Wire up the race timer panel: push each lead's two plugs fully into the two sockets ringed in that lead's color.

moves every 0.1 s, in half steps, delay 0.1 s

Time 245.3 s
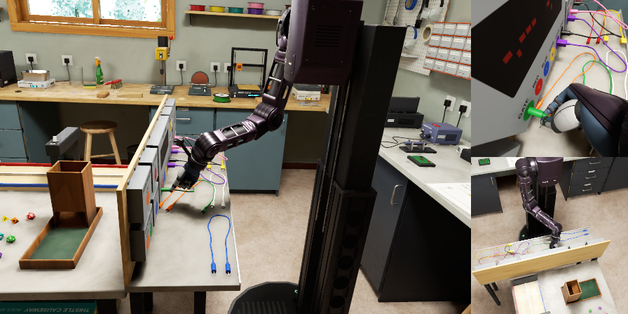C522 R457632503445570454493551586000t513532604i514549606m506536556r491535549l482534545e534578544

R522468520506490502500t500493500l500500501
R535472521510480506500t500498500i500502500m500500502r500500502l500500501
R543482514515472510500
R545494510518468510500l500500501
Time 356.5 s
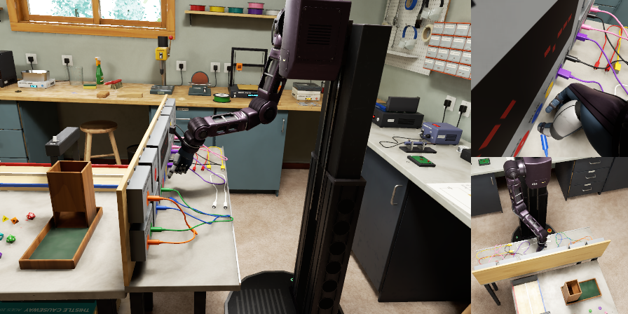C522 R450632528458574447486552584012t512522605i513556606m506537561r492534555l482533549e531577564

Rm500500501
hold
R506500500500502500500l501499501
R511502499500504500500
R521504500500506500500
R527504500500508500500
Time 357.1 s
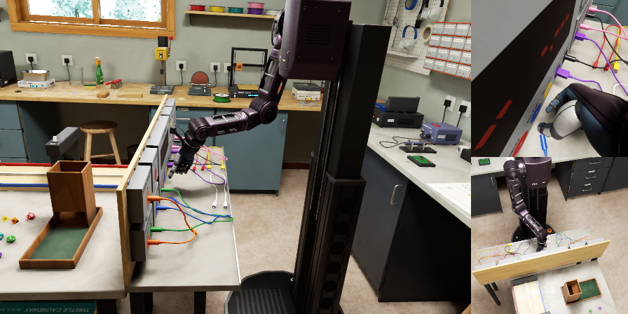C522 R451632529458574448487552585012t512522605i513556606m506537562r492534555l482533550e532577564

R527506500500510500500e523504501
R524506500500510500500e517504502
R517504499
R508502499
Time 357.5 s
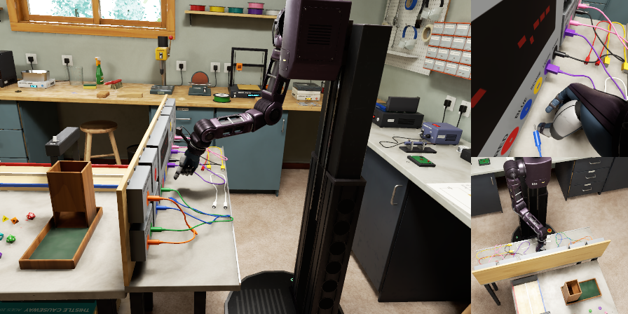C522 R456633529455574450492552585012t512522605i513556606m506537562r492534556l483533550e536578564

hold
hold
R504492496500502503500
R511482491500502506500
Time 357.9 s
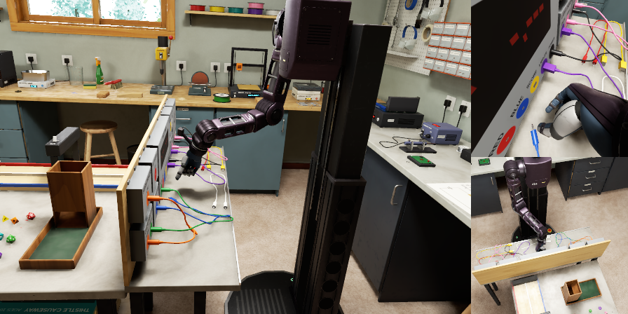C522 R457633529454574451493552585012t512522605i513556606m506537562r492534556l483533550e537579564

R522464485499502513500
R529452480501502517500
R531444477501502520500
R531444477500502518500
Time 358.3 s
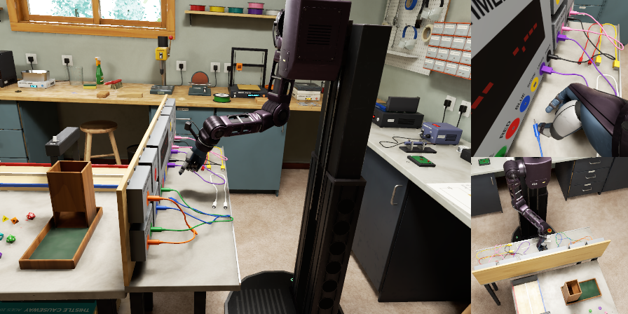C522 R461625526447570452489551585012t512522605i513556606m506537562r492534556l483533550e543579564

R524456482500502516500
R516470488499502510500e519500503
hold
hold
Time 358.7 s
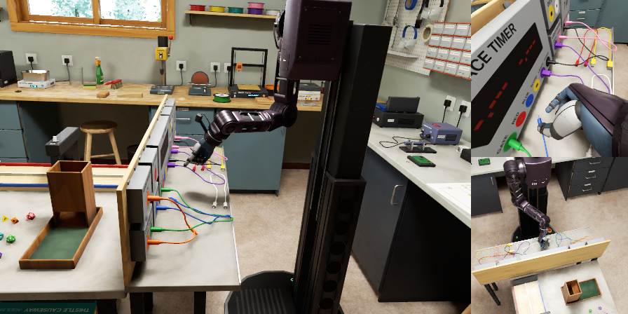C522 R466617523440564452486550585012t512522605i513556606m506537562r492534556l483533550e550579563

hold
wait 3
R500500500
R500500500501500501500 B500501500
R500500503 B500502500
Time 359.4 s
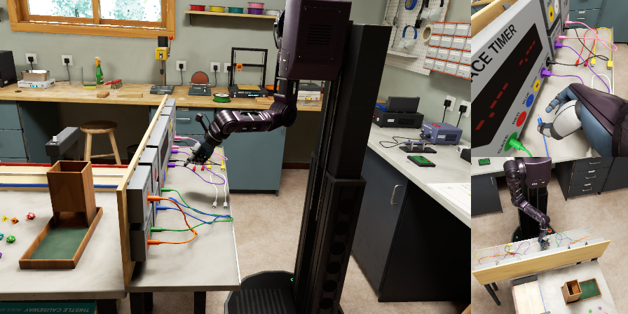C522 R466617523440564452486550585012t512522605i513556606m506537562r492534556l483533550e550579563

R500500503 B500503500
R499500504 B500503500
R499500504 B500504500
R499500507 B500504500
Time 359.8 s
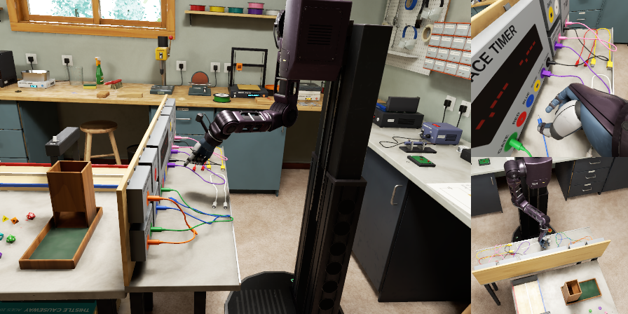C522 R466617523440564453486550586012t512522605i513556606m506537562r492534556l483533550e550579563

R499500507 B500505500
R499500510 B500505500
R499500510 B500506500
R499500510 B500506500
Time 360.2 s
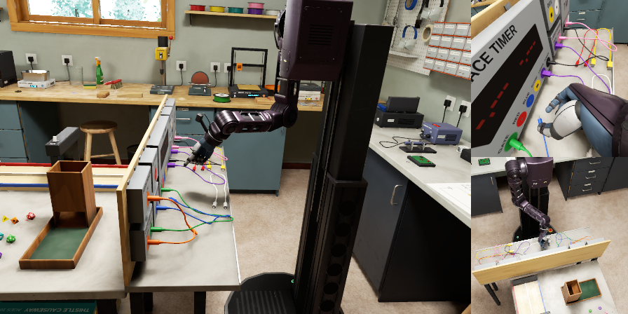C522 R466617523440564453486550586012t512522605i513556606m506537562r492534556l483533550e550580562

R499500513 B500507500
R500500516 B500507500
R498500517 B500508500
R497500516 B500509499
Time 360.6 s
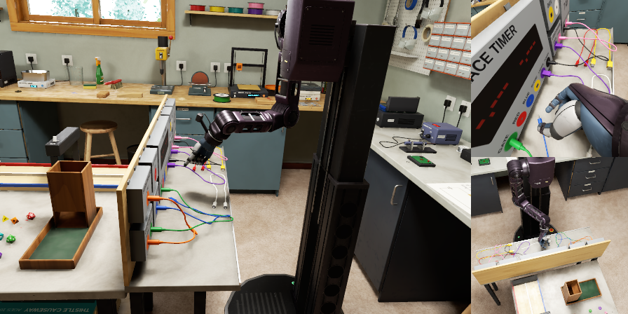C522 R466617523440564453486550586012t512522605i513556606m506537562r492534556l483533550e551580561

R498500517 B500509499
R498500517 B500509500
R498500520 B500510500
R498500520 B500511500
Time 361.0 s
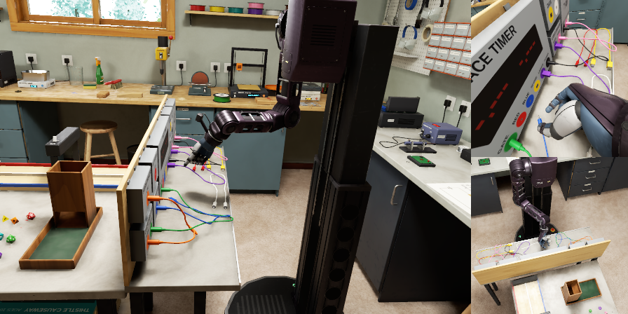C522 R466617523440564453486550586012t512522605i513556606m506537562r492534556l483533550e552580560

R499500523 B500511500
R497500521e499498523 B500511500
R499500523e499498526 B500512500
R497500524 B500513500
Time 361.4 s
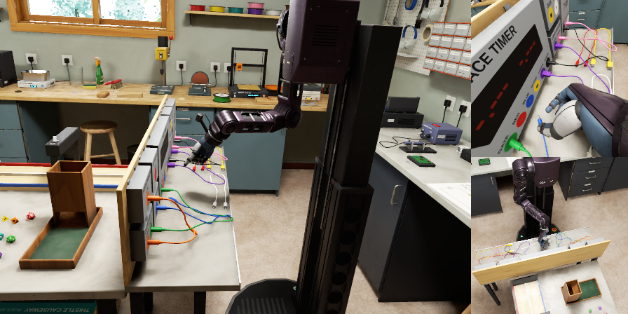C522 R466617523440564453486550586012t512522605i513556606m506537562r492534556l483533550e553579559

R499500526 B500513500
R499500526 B500513499
R497500527 B500513499
R497500527 B500514500
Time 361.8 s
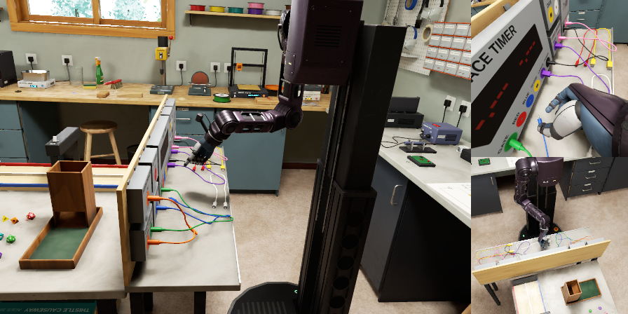C522 R466617523440564453486550586012t512522605i513556606m506537562r492534556l483533550e554579558

R498500530 B500514500
R496500529 B500515500
R496500529 B500515500
R496500531 B500515500
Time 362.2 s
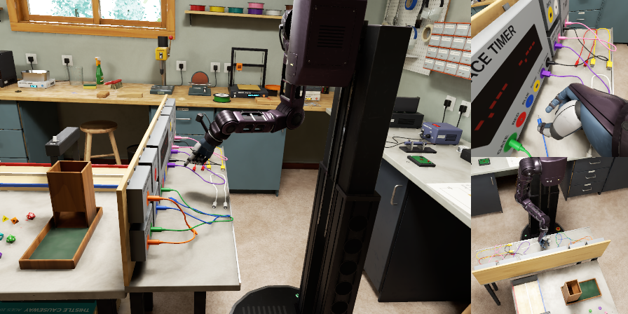C522 R466617523440564453486550586012t512522605i513556606m506537562r492534556l483533550e555578556

R499500528e500494530 B500515499
R498500533 B500516499
R498500533 B500517500
R498500533 B500517500
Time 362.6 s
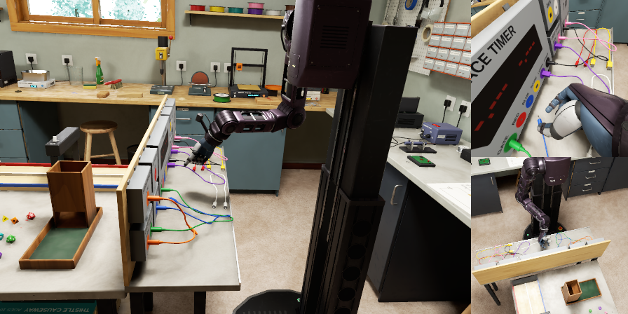C522 R466617524439564453486550586012t512522605i513556606m506537562r492534556l483533550e555577555

R498500533 B500516500
R496500534 B500516500
R497500537 B500517500
R498500536 B500518499
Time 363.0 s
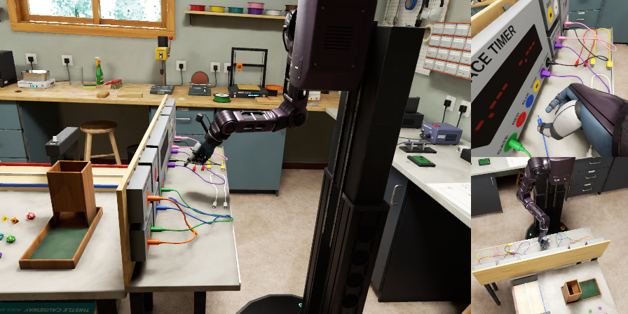C522 R466617524440564453486550586012t512522605i513556606m506537562r492534556l483533550e557576552

R496500534e499488531 B500518499
R498500533 B500517500
R497500537 B500517500
R497500537 B500518500
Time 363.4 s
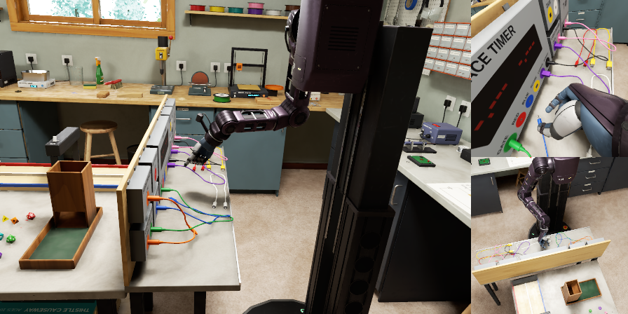C522 R466617524439564453486550586012t512522605i513556606m506537562r492534556l483533550e557574550

R497500537 B500518500
R496500534 B500518500
R498500536 B500518499
R498498536 B500518499
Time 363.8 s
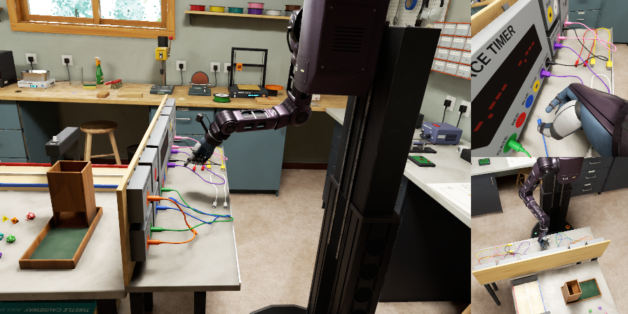C522 R466617524439564453486550586012t512522605i513556606m506537562r492534556l483533550e558572548

R497498537e498484530 B500518500
R497500537 B500518500
R497500537 B500518500
R498500536 B500518500
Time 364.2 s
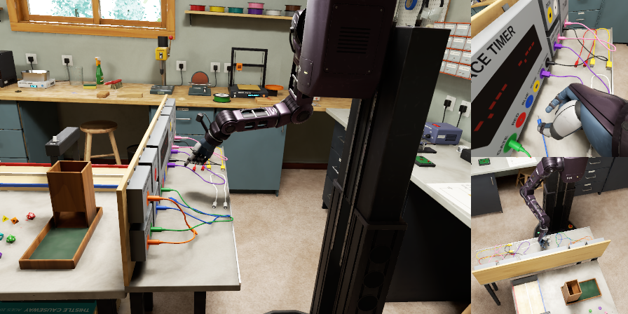C522 R466617524439564453486550586012t512522605i513556606m506537562r492534556l483533550e559569545

R498500536 B500517500
R497500537 B500518499
R497500537 B500518499
R498500533 B500517500
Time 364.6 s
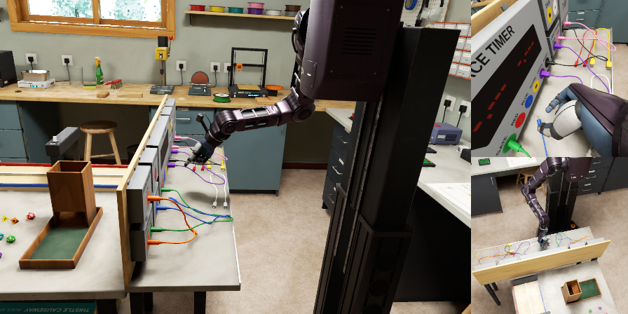C522 R466617524439564453486550586012t512522605i513556606m506537562r492534556l483533550e560566542

R498498536 B500517500
R498500536e496480526 B500517500
R498500536 B500517500
R498500533 B500517500
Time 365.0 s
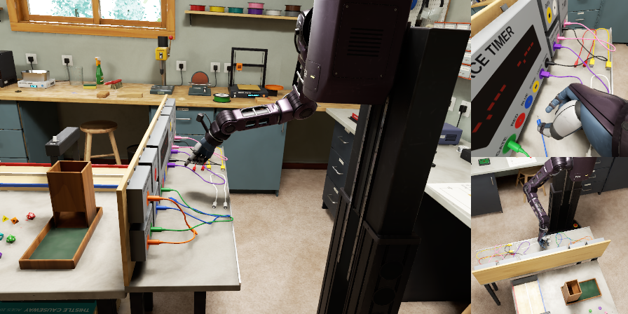C522 R466617524439564453486550586012t512522605i513556606m506537562r492534556l483533550e560563539

R498498533 B500517499
R496498531 B500516499
R498500533 B500516500
R496500531 B500516500
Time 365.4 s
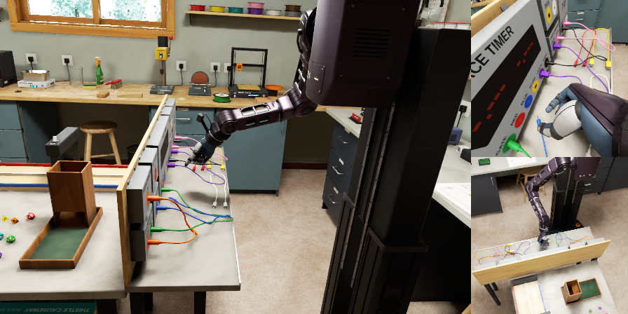C522 R466617524439564453486550586012t512522605i513556606m506537562r492534556l483533550e560560535

R496500531 B500516500
R498498530 B501515500
R498498530 B501515500
R497500527 B500514499
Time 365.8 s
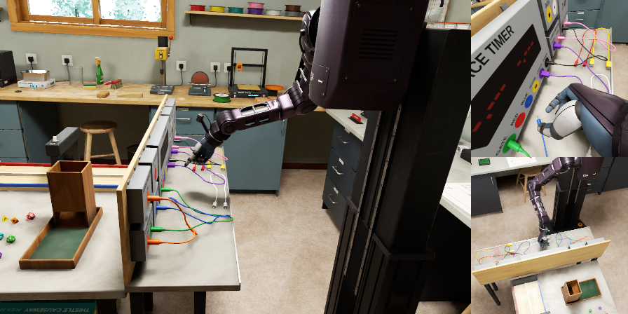C522 R466617524439564453486550586012t512522605i513556606m506537562r492534556l483533550e560557531

R498500530 B499514499
R499498528 B500514500
R500498527 B500514500
R497498524 B500513500
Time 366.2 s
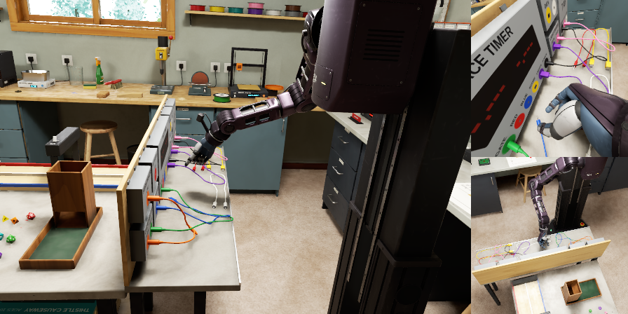C522 R466617524439564453486550586012t512522605i513556606m506537562r492534556l483533550e560555528

R496500526e490482518 B500512500
R497500524e490482515 B500512500
R499500523e492486512 B500512500
R500498521 B500512500
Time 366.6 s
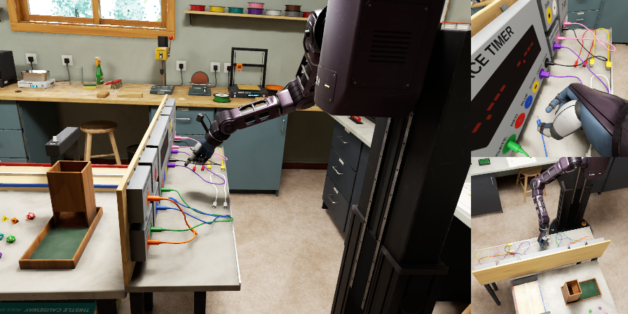C522 R466617524439564453486550586012t512522605i513556606m506537562r492534556l483533550e558552525

R500498521 B500511499
R498498520 B500510499
R498500520 B500510500
R497500519 B500509500
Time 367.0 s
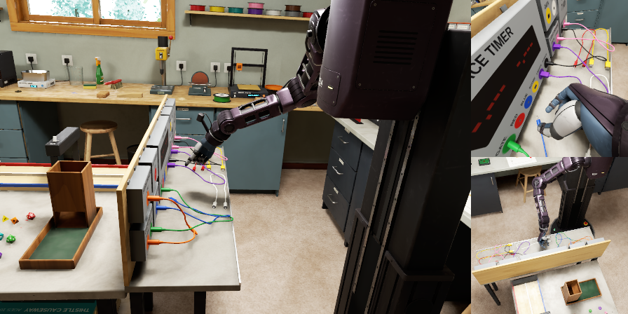C522 R466617524439564453487550586012t512522605i513556606m506537562r492534556l483533550e558550522

R497500516 B500509500
R500500516 B500508500
R501498514 B500508500
R499498513 B500507500
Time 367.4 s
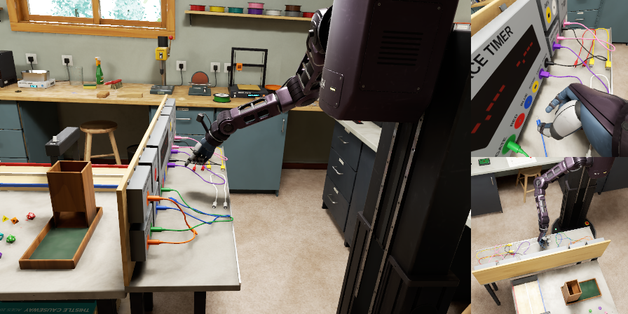C522 R466617524439564453487550586012t512522605i513556606m506537562r492534556l483533550e557548519

R499498513 B500507500
R498500511 B500506500
R499500510 B500506500
R501498508 B500505500
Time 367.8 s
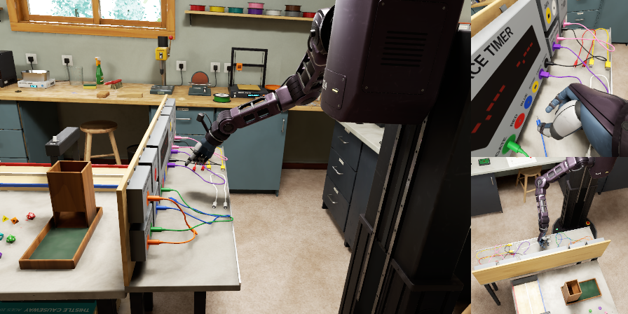C522 R466617524439564453487550586012t512522605i513556606m506537562r492534556l483533550e556547517

R499498507 B500504500
R499500507 B500504500
R499500504 B500503500
R500498503 B500503500
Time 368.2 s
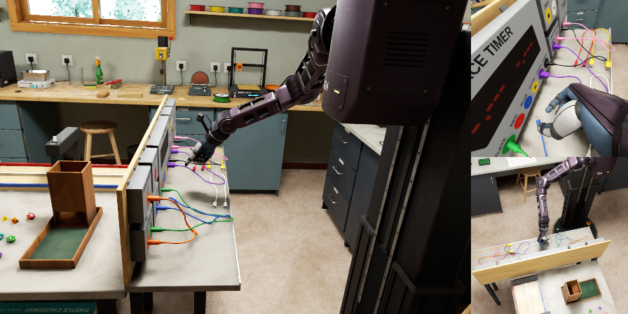C522 R466617524439564453487550586012t512522605i513556606m506537562r492534556l483533550e555546516

hold
R501498501 B500502500
R500500500
R500500500
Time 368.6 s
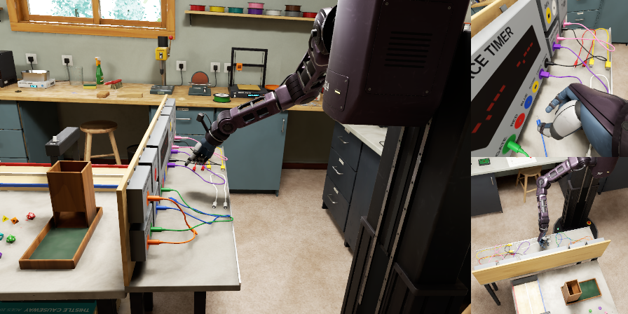C522 R466617524439564453487550586012t512522605i513556606m506537562r492534556l483533550e555546515

hold
hold
R500504497
R500514497e500516500
R500532497e499534501
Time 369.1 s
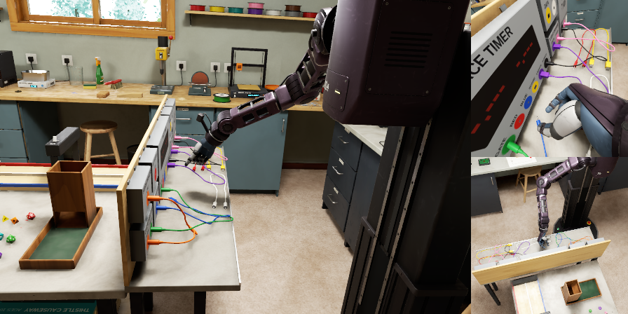C522 R466618524439564453487550586012t512522605i513556606m506537562r492534556l483533550e555546515

R500546497e499546501
R500556497e497552497
R500554497e496552496
R500550497e497550497
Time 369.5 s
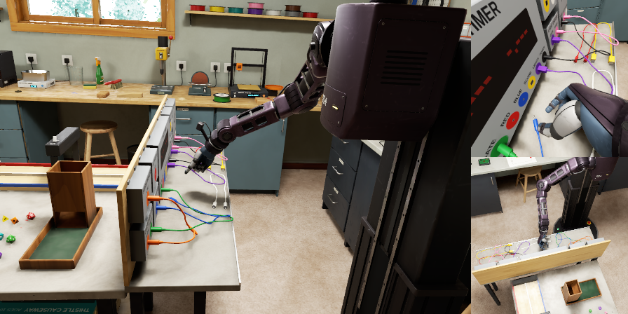C522 R466626524439564453487550586012t512522605i513556606m506537562r492534556l483533550e555554515

R500544497e500546500
R501538499e500542503
R501526499e503532505
hold
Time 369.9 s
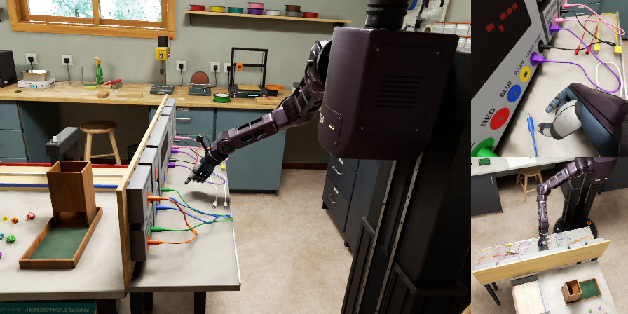C522 R466635524439564453487550586012t512522605i513556606m506537562r492534556l483533550e555564514

hold
hold
R500500497
hold
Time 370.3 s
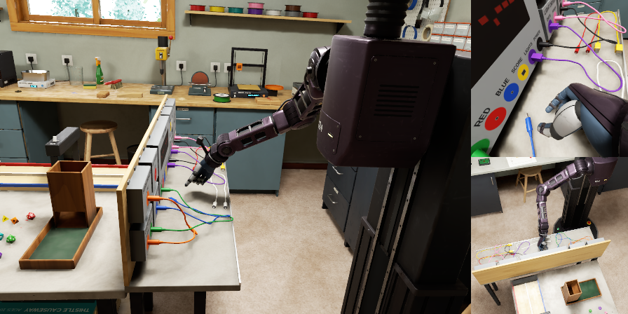C522 R466637524439564453487550586012t512522605i513556606m506537562r492534556l483533550e555566515

hold
R500502494503504500500
R499502492508508499500
R498504485514514499500
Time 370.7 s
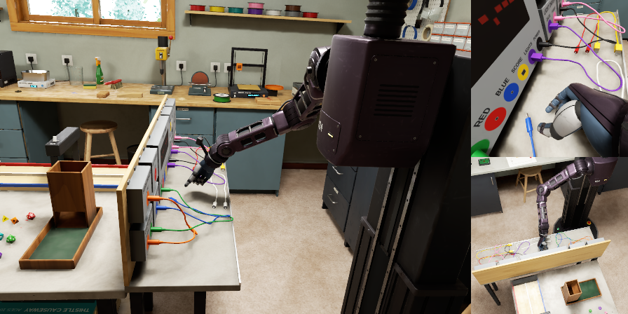C522 R466638524439565455488549587012t512522605i513556606m506537562r492534556l483533550e555566514

R496506480518522500500
R495508479523526501500
R493506481526528501500
R492508479527528500500
